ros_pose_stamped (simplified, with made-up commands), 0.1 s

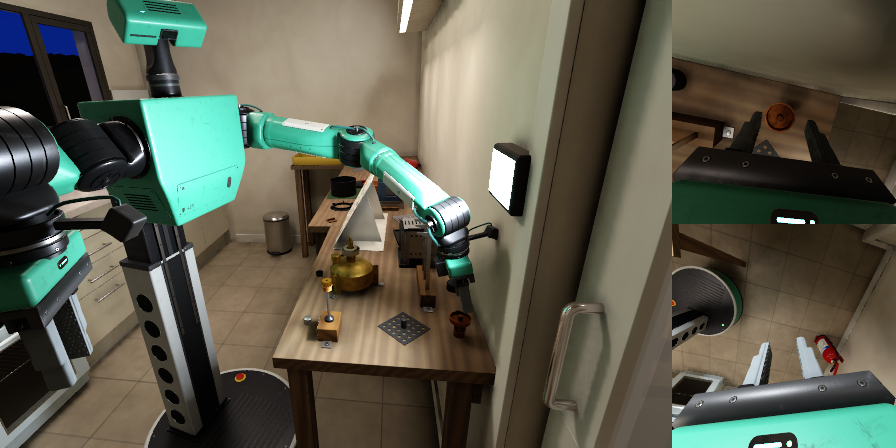R 424 -552 325, 0 -1 -100, 61 -79 0, 34. L 792 26 105, 23 7 -97, 26 -96 0, 58. Base. Camera 789 -705 566, -36 86 -36, 93 37 -5
right_pose: {position: {x: 0.4242, y: -0.5517, z: 0.3247}, orientation: {x: 0.946, y: 0.324, z: -0.002, w: 0.003}}
right_gripper: {position: 0.0340}
left_pose: {position: {x: 0.7921, y: 0.0258, z: 0.1055}, orientation: {x: -0.984, y: -0.132, z: -0.120, w: 0.018}}
left_gripper: {position: 0.0578}
base: {forward: 0.0000, left: 0.0000, turn_left: 0.000}

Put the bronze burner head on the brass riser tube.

right_pose: {position: {x: 0.4241, y: -0.5515, z: 0.3249}, orientation: {x: 0.946, y: 0.324, z: -0.002, w: 0.004}}
left_pose: {position: {x: 0.7920, y: 0.0260, z: 0.1053}, orientation: {x: -0.984, y: -0.132, z: -0.120, w: 0.018}}
left_gripper: {position: 0.0628}
base: {forward: 0.0000, left: 0.0001, turn_left: 0.000}
